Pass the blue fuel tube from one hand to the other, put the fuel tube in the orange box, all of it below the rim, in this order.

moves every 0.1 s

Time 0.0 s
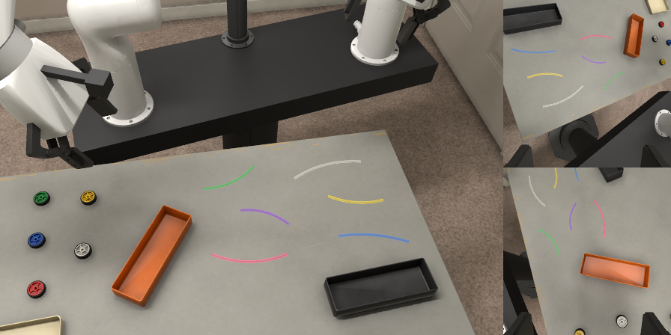C553 R445633363547588497481507402089e418568471 L551619409463588470407467517089e591571533

R500500500500500500460
R507502500500500499460
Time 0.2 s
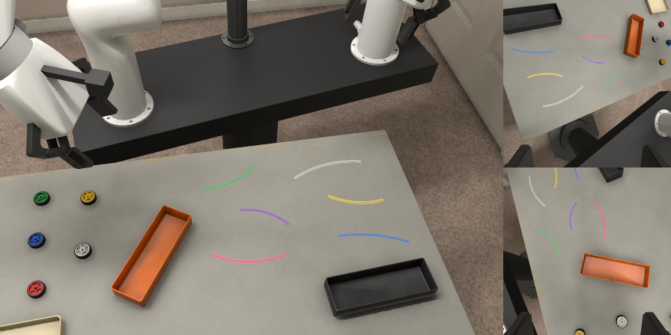C553 R445633363547588497481507402087e418568471 L551619409463588470407467517089e591571533

R519506499499499498460
R533511498499498497460
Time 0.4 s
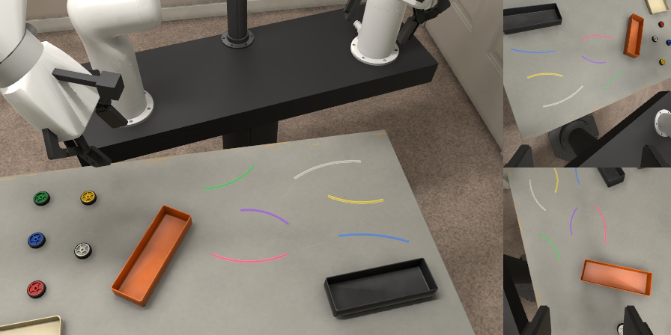C553 R451635363548588497483507402054e418568471 L551619409463588470407467517089e591571533

R544513497499497497463
R550515497499497496500
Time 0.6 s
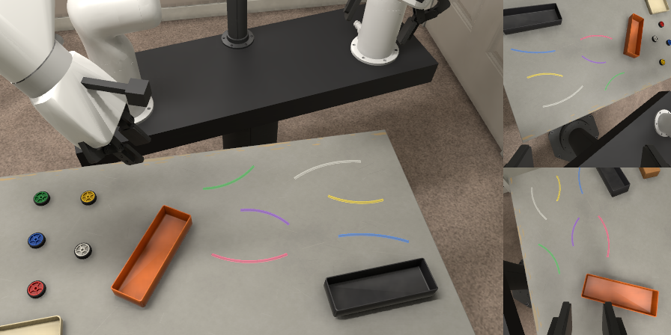C553 R461638362550586498485507401028e418567469 L551619409463588470407467517089e591571533

R551517498499498496500
R551518498498498496500
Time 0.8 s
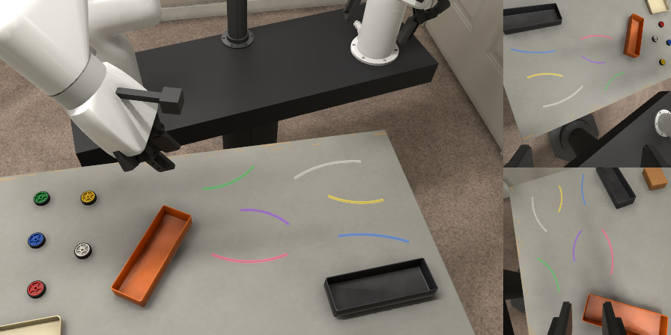C553 R471641362553585499487507401028e418567466 L551619409463588470407467517089e591571533

R551517497498498496500
R551517497498498496500
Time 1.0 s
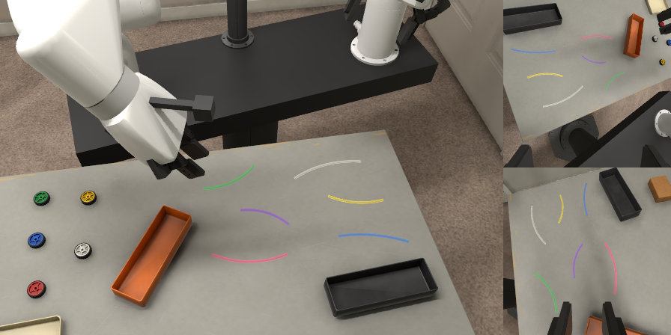C553 R482645361555584499489506401028e420566462 L551619409463588470407467517089e591571533

R551519497498498495500
R551519497498497495500
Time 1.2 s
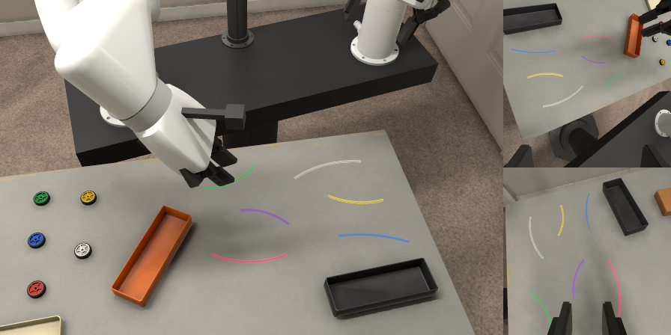C553 R493649361558582500491506401028e422565456 L551619409463588470407467517089e591571533

R549519497498498496500
R550520497498498496500
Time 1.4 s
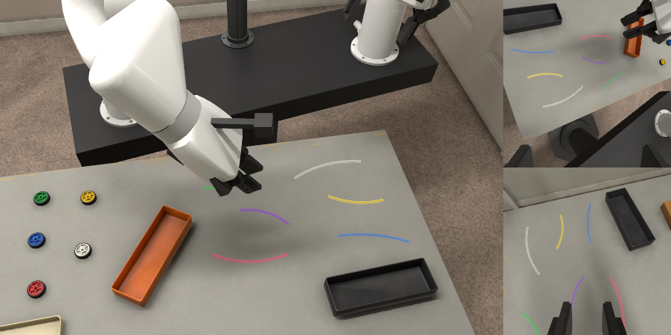C553 R504653360560580500493505400028e425564450 L551619409463588470407467517089e591571533

R550522498498498495500
R550523497498498495500
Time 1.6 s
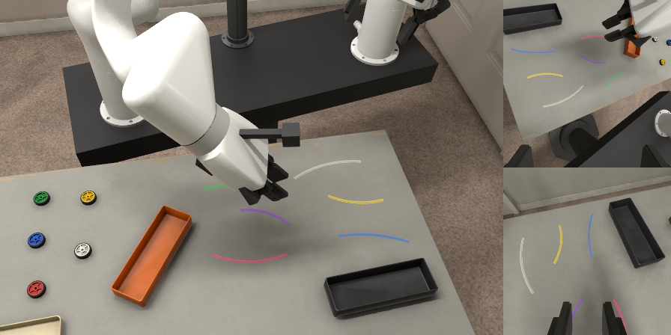C553 R514658360562578500495504400028e430564444 L551619409463588470407467517089e591571533

R549524498498498496500
R547525497498498496500
